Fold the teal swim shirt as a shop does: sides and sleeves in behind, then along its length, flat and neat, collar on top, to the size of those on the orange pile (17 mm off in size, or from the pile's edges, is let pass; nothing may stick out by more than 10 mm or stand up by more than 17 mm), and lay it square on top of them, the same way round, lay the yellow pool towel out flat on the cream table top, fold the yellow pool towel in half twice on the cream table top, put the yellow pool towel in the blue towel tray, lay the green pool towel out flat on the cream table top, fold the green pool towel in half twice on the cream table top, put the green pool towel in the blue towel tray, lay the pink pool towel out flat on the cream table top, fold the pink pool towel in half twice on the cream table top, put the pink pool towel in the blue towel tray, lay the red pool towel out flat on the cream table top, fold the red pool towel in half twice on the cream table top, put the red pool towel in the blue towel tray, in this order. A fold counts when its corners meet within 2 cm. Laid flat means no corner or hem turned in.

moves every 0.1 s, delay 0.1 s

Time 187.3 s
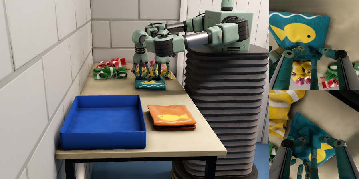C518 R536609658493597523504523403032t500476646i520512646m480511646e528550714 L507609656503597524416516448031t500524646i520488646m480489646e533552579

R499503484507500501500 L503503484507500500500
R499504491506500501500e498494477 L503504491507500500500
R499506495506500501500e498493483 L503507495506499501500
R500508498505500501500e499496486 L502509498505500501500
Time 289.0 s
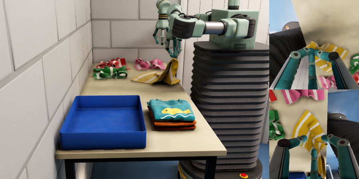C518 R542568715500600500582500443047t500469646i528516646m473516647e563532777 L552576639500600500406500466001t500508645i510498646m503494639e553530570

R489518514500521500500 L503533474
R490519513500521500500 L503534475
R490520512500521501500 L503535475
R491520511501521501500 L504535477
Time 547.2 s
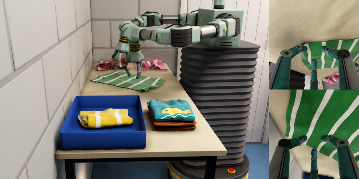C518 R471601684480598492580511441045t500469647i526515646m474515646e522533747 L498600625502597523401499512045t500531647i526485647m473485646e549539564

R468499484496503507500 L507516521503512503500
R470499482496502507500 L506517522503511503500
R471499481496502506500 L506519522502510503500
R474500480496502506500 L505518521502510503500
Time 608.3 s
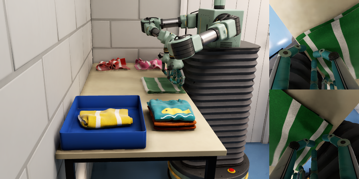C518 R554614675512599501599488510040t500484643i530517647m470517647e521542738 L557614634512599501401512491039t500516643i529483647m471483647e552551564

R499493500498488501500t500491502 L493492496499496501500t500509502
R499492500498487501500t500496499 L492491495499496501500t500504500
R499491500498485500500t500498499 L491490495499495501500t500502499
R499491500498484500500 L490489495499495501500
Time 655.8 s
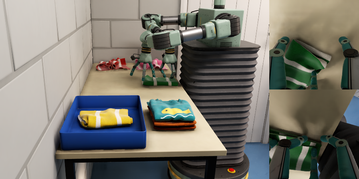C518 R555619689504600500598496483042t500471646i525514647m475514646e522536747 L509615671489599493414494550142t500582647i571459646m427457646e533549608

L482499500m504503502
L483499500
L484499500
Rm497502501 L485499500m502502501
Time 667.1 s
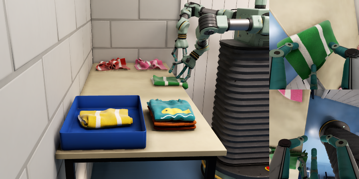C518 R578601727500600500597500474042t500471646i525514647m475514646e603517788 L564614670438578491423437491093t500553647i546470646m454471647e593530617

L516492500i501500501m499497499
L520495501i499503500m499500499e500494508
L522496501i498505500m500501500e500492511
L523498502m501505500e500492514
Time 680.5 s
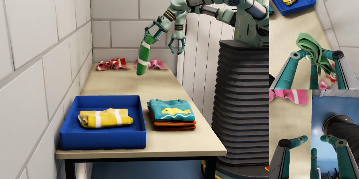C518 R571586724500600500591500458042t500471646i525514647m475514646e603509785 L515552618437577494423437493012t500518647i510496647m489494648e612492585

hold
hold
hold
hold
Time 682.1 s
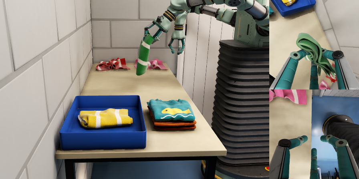C518 R571586724500600499590500457042t500471646i525514647m475514646e603509785 L515552617437578495423437493012t500518647i510496647m489494648e612492585

hold
hold
hold
hold
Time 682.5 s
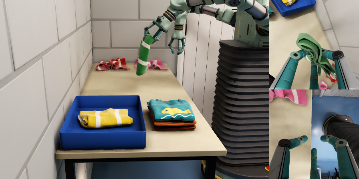C518 R571586724500600499590500457042t500471646i525514647m475514646e603509785 L515552617437578495423437493012t500518647i510496647m489494648e612492585

hold
B501501500
B503506500
L501499499 B506512500
B510519500
B514526500
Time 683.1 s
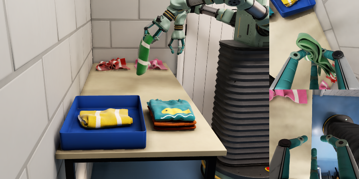C518 R570586722500600499590500457042t500471646i525514647m475514646e602509782 L514551616437577494423437494012t500518647i510496647m489494648e611493582

B517533500
B520539500
B523544501
B526549501
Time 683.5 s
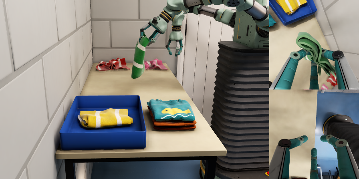C518 R564586707500600499590500457042t500471646i525514647m475514646e595509768 L508552601437578494423437493012t500518647i510496647m489494648e605493568

B528553500
B530556500
B532560501
B533562501
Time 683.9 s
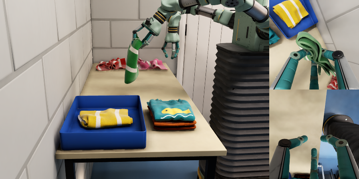C518 R554586684500600499591500457042t500471646i525514647m475514646e586509745 L498552578437577494423437493012t500518647i510496647m489494648e596493545

B533564500
B534565500
B534565500
B534564501
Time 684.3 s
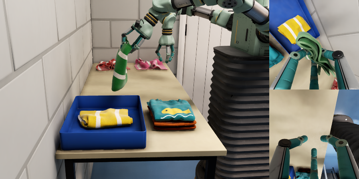C518 R542586656500600499591500458042t500471646i525514647m475514646e574509717 L486552549437578494423437493012t500518647i510496647m489494648e584493517

B533562501
B532560500
B530557500
B528553500
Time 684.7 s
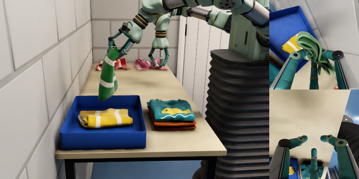C518 R531586627500600500591500458042t500471646i525514647m475514646e562509689 L475552520437578494423437493012t500518647i510496647m489494648e572493489

B526549501
B523544501
B520539500
B517533500
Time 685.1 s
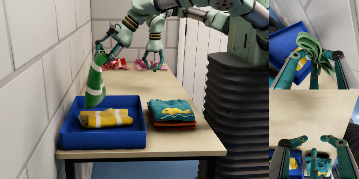C518 R521585604500600500591500458042t500471646i525514647m475514646e553509666 L466552498437578494423437493012t500518647i510496647m489494648e564492466

B514526500
B511519500
B507513500
hold
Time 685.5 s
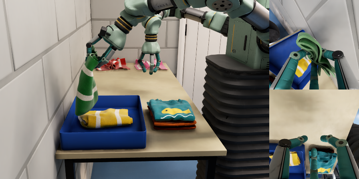C518 R516585592500600500591500458042t500471646i525514647m475514646e548509654 L460552485437578495423437493012t500518647i510496647m489494648e558492454

hold
hold
hold
hold
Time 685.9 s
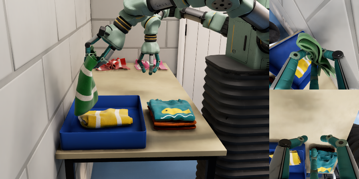C518 R516585591500600499591500458042t500471646i525514647m475514646e547509653 L460552485437577494423437493012t500518647i510496647m489494648e558492453

hold
hold
hold
hold
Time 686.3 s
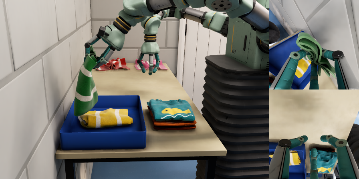C518 R516586591500600500591500458042t500471646i525514647m475514646e547509653 L460552484437578494423437493012t500518647i510496647m489494648e558493453

hold
hold
hold
hold
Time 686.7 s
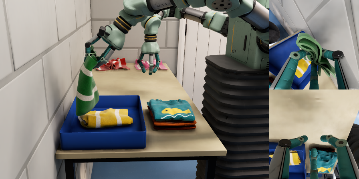C518 R516586591500600499591500458042t500471646i525514647m475514646e547509653 L460552485437577494423437493012t500518647i510496647m489494648e558493453

hold
hold
hold
hold
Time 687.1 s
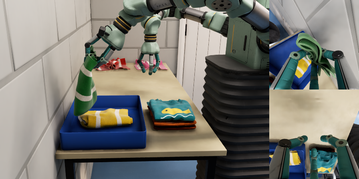C518 R516586591500600499591500458042t500471646i525514647m475514646e547509653 L460552484437578494423437493012t500518647i510496647m489494648e558493453

hold
hold
hold
hold
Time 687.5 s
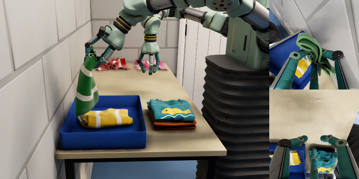C518 R516586591500600499591500458042t500471646i525514647m475514646e547509653 L460552484437578494423437493012t500518647i510496647m489494648e558493453

hold
hold
hold
hold
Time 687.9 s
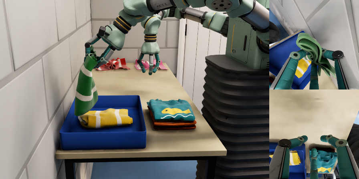C518 R516586591500600499591500458042t500471646i525514647m475514646e547509653 L460552484437578494423437493012t500518647i510496647m489494648e558493453

hold
L498501500500500498500
L494505501500500496500
L489509502501500494500
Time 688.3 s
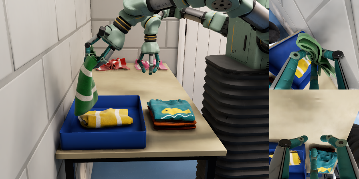C518 R516586591500600499591500458042t500471646i525514647m475514646e547509653 L460552484437578494423437493012t500518647i510496647m489494648e558493453

L486512503501500493500
L484516502501500492500
L484519503501501492500
L485522502501501492500
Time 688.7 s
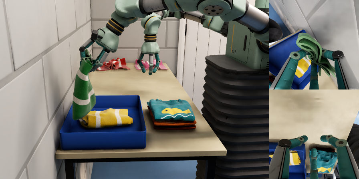C518 R516586591500600500591500458042t500471646i525514647m475514646e547509653 L456556485443582495418443493012t500518647i510496647m489494648e553497458

L487524501501500492500
L489525501501500493500
L491526500501500493500
L493525500500500495500
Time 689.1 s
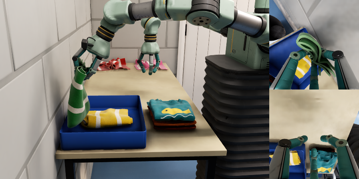C518 R516586591500600500591500458042t500471646i525514647m475514646e547509653 L451564486451587496413451492012t500518646i510495647m489494648e547505465

L495524500500500495500
L497521500
L499517499500500497500
L500510499
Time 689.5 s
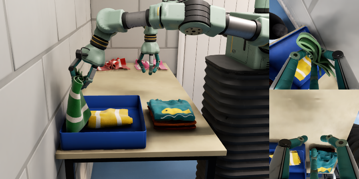C518 R516586591500600499591500458042t500471646i525514647m475514646e547509653 L448572486457590496410456492011t500518646i510495647m489494648e543512471

hold
hold
hold
hold
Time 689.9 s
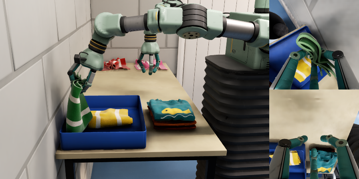C518 R516586591500600499591500458042t500471646i525514647m475514646e547509653 L447575486458591496410458492011t500518646i510495647m489494648e542515473

hold
hold
L503499499
L504499499
hold
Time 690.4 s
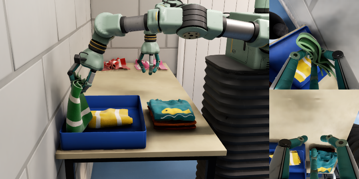C518 R516586591500600499591500458042t500471646i525514647m475514646e547509653 L447575486458591496410458492011t500518646i510495647m489494648e542515473

hold
hold
hold
hold
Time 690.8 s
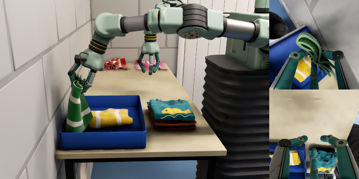C518 R516586591500600499591500458042t500471646i525514647m475514646e547509653 L448575486458591496410458492011t500518646i510495647m489494648e542515473

hold
hold
R501499499500501500500 L505500500
R501499499500502500500 L507502500500500501500
R502499499500503500500 L509504500500500502500
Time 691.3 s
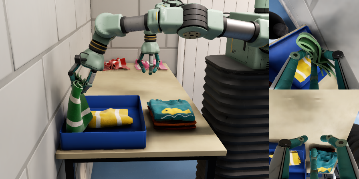C518 R516586591500600499591500457042t500471646i525514647m475514646e547509653 L448575486458591496410458492011t500518646i510495647m489494648e542515472

R502498500500503500500 L511505500500500503500
R502498500500504500500 L513506501500500503500
R501498500500504500500 L514507501500500503500
R501498499500505500500 L516509501500500503500
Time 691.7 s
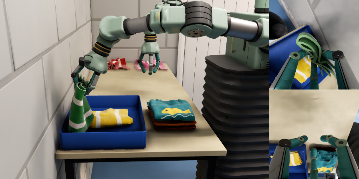C518 R516586591500600499589500454042t500471646i525514647m475514646e547510653 L451577486455589496411455492011t500518646i510495647m490494648e544513467

R501499500500506500500 L517509501500500503500
R501499499500506500500 L518509502501500504500
R501499500500506500500 L519510501500500504500
R502499500500507500500 L521511501500500504500
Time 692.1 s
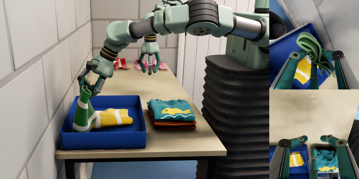C518 R516586591500600499586500449042t500471646i525514647m475514646e547510653 L455581486452588496413452492011t500518646i510495647m490494648e546511462

R502499500500507500500 L522511501500500504500
R502499500501507500500 L522511501500500504500e507505482
R501499500501507500500 L522511501500500504500
R501499499500508500500 L521513501500500504500
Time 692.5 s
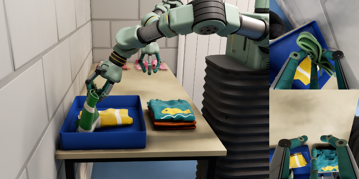C518 R516586591500600500582500443042t500471646i525514647m475514646e547510653 L461585487448585496415448492011t500518646i510495647m490494648e549509456

R501499499500508500500 L521513501500501504500
R501498499500508501500 L521514501500501504500
R501498500500508501500 L521514501500500504500
R501498500500508500500 L521515500500500504500
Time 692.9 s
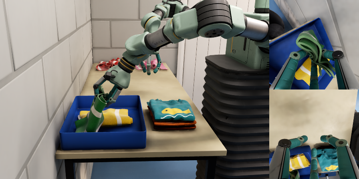C518 R516586591500600500576500436042t500471646i525514647m475514646e547510653 L468589487444583496417444493011t500518646i510495647m490494648e552511450

R501499500500508500500 L521515501500500504500
R501499500500508500500 L520516500
R501499500500507500500 L519516501499500503500
R502499500500507500500 L518516501
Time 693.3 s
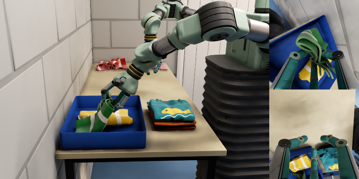C518 R516586591500600500570500429042t500471646i525514647m475514646e547511653 L474594487441581496420441493011t500518646i510495646m489494648e553513447

R502499500500507500500 L518515501
R502498500500507500500 L517514501
R501498500500507500500 L517514501e499508499
R501498500500507500500 L516514501
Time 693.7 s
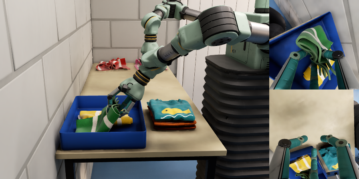C518 R516586591500600500565500424042t500471646i525514647m475514646e547511653 L479600487440580495420440493011t500518646i510495646m489494648e554516444

R501499500500506500500 L515513501
R501499500500506500500 L514512501
R501499499500505500500 L512511501
R501499499500505500500 L511510501
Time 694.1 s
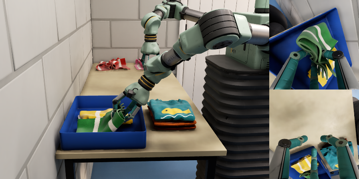C518 R516586591500600500559500420042t500471646i525514647m475514646e547512653 L483604488440580495420440493011t500518646i510495646m489494648e554518443

R502499499500504500500 L510509501
R502499500500504500500 L509508501
L508506501
L506504500
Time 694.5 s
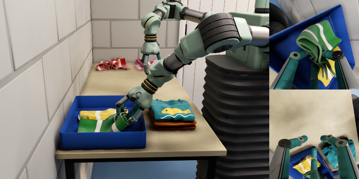C518 R516586591500600500555500417042t500471646i525514647m475514646e547512653 L486607488440580495420440493011t500518646i510495646m489494648e554520443

R501498500
hold
hold
hold
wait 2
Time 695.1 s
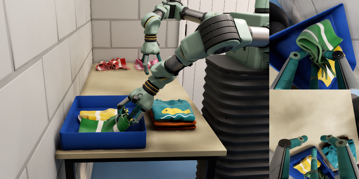C518 R516585591500600500555500416042t500471646i525514647m475514646e547512653 L487609488440580495420440493011t500518646i510495646m489494648e554521442

L500498501
hold
hold
R501499500
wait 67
Li479511486
Lt500488494i485508490m517510488
Lt500504499i503497498m498499497
Lt500519500i521487500m480488499
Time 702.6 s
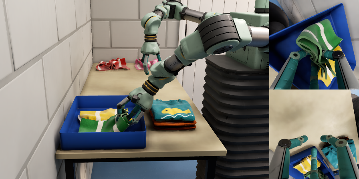C518 R516586591500600500555500416042t500471646i525514647m475514646e547512653 L486608488440580495420440493012t500518646i510495646m489494648e554521443

Lt500522500i525485500m476486499
Lt500521500i525485500m475485499
Lt500509500i513493500m487493500
Lt500502500i504498500m496498500
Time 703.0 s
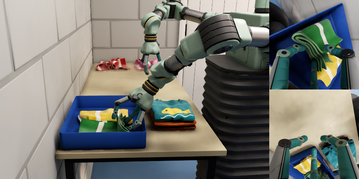C518 R516586591500600500555500416042t500471646i525514647m475514646e547512653 L486608488440580495420440493064t500541646i534480646m466480646e554521443

Lt500498500
hold
hold
hold
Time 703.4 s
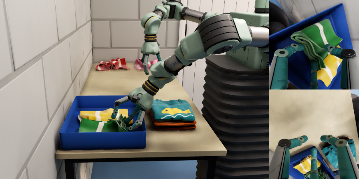C518 R516586591500600500555500416042t500471646i525514647m475514646e547512653 L486608488440580495420440493066t500541646i535480646m465480646e554521443

hold
hold
hold
L502500500
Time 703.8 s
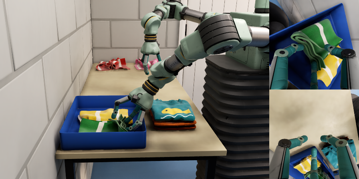C518 R516586591500600500555500416042t500471646i525514647m475514646e547512653 L486608488440580495420440493065t500541646i535480646m465480646e554521443

L504501500
L506501500
L507499500
L508497500
L509495500500500499500
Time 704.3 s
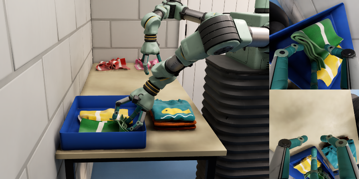C518 R516586591500600500555500416042t500471646i525514647m475514646e547512653 L488609488440580495420440493065t500541646i535480646m465480646e554522442

L510493500500500498500
L511491501500500497500e501489501
L511489501500500496500
L511487501501500496500
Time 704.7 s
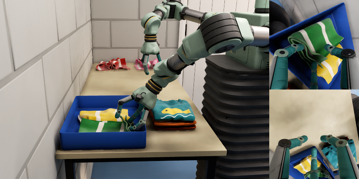C518 R516586591500600500555500416042t500471646i525514647m475514646e547512653 L490608488441581495419441493065t500541646i535480646m465480646e555520441

L512486501501500496500
L512486501501500496500
L512486501500500495500
L512485501500499495500
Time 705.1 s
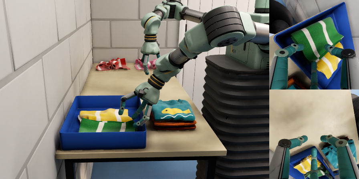C518 R516586591500600500555500416042t500471646i525514647m475514646e547512653 L494604489445583496417445493065t500541646i535480646m465480646e557515441

L512485501500500495500e504493497
L512484501501500495500e506495494
L512484501501500494500e505494496
L511483501501500494500e504491499
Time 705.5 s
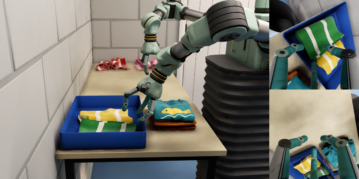C518 R516586591500600500555500416042t500471646i525514647m475514646e547512653 L497600489450586496414449492065t500541646i535480646m465480646e558512440

L511483501500500494500e504489499
L510483500500500494500e503489501
L509483501500500494500
L508483501501500494500
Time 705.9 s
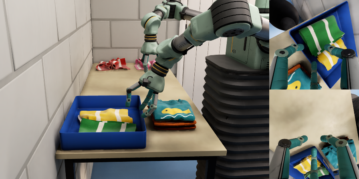C518 R516585591500600500555500416042t500471646i525514647m475514646e547512653 L501595489455589496411455492065t500541646i535480646m465480646e560509439

L507483501501500494500
L506484500501500493500
L506484500500500493500
L506484500500500493500
